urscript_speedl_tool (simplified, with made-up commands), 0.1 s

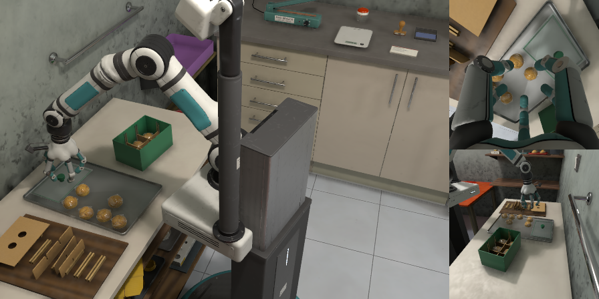R -552 1068 1239, -14 99 5, 56 4 83, 69, tips 0 -42 147, 41 -13 147, 25 34 146, -25 34 147, -40 -13 146. Base. Camera 1223, 0 62 79, 100 0 0

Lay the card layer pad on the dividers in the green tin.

speedl(in_tool([0.007, -0.236, 0.025, 0.02, 0.07, 0.05]), a=5)
rq_move(144)
set_thumb([0.000, 0.000, 0.000])
set_index([0.000, 0.000, 0.000])
set_middle([0.000, 0.000, 0.000])
set_ring([0.000, 0.000, 0.000])
set_little([0.000, 0.000, 0.000])
set_base([0.000, 0.000, 0.00])
